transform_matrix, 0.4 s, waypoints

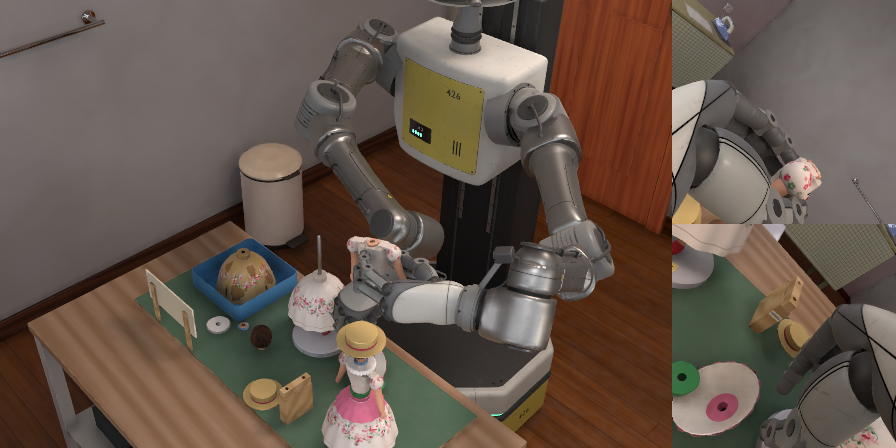R 614 216 94, -3 -23 -97, 99 -17 0, 13, tips 15 29 135, 16 71 135, 7 47 80, -11 44 72. L 724 362 425, -30 -95 -7, -95 30 0, 24, tips 15 -28 134, 26 -68 135, 7 -70 135, -11 -47 60. Base. Camera 1463 1016 1239, -56 -56 -61, -70 71 -1
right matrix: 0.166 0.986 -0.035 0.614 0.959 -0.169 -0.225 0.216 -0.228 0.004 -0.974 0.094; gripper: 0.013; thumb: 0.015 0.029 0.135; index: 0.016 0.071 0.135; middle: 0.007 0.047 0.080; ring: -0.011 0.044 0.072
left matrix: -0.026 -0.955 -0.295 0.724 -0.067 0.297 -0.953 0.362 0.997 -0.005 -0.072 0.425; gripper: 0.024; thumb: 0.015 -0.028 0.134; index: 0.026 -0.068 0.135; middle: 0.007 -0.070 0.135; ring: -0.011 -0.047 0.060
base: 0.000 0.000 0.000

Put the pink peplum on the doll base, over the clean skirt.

right matrix: 0.166 0.986 -0.032 0.613 0.960 -0.169 -0.224 0.216 -0.226 0.006 -0.974 0.069
left matrix: -0.026 -0.955 -0.295 0.724 -0.067 0.296 -0.953 0.363 0.997 -0.005 -0.071 0.424; gripper: 0.009; thumb: 0.009 -0.046 0.129; index: 0.025 -0.063 0.134; middle: 0.007 -0.058 0.130; ring: -0.011 -0.046 0.060
